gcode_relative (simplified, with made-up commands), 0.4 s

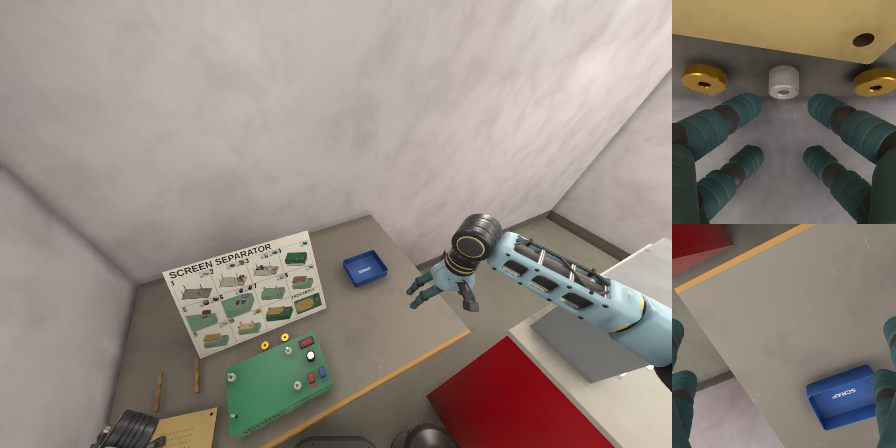R 418 -258 267, 0 0 -100, 0 100 0, 112, tips 19 -66 131, 19 66 131, -19 66 131, -19 -66 131. L 111 529 39, -27 62 -73, -92 -40 0, 26, tips 19 21 131, 19 -21 131, -19 -21 131, -19 21 131. Base. Head 0 43. Camera 134 0 785, 73 0 -68, 0 -100 0

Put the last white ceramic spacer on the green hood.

T2 G91 G1 X-0.6 Y0.0 Z-8.8 A0.0 B0.0 C0.0 S25.8
